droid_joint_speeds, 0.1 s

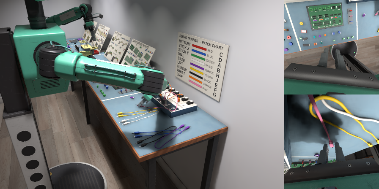R joints 79 34 -107 86 -55 62 -93, 541 -93 22, -39 49 -78, -79 -62 0, 19. L joints 123 88 -99 126 -70 95 -157, 410 397 343, 13 -21 -97, -33 -93 16, 19. Torso joints 694. Base. Camera 27 -1152 669, 40 80 -44, 90 -44 0

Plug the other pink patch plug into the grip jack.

[0.04, 0.01, -0.04, 0.09, -0.08, -0.06, 0.08, 1.00, 0.00, 0.00, 0.00, 0.00, 0.00, 0.00, -0.01, 0.83, 0.000, 0.000, 0.000, 0.00]
